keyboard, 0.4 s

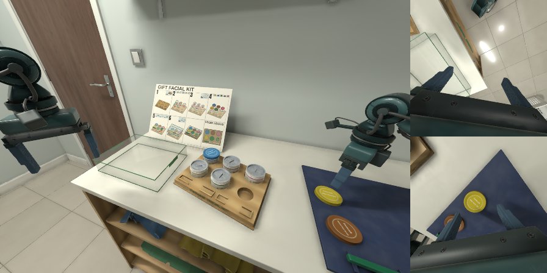R 402 308 305, 0 100 3, 81 -1 58, 81. L -346 226 283, 0 100 0, -87 0 -49, 110. Base. Camera 400, 0 49 87, 100 0 0

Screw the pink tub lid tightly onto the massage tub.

R> d90 s41 q42 l1
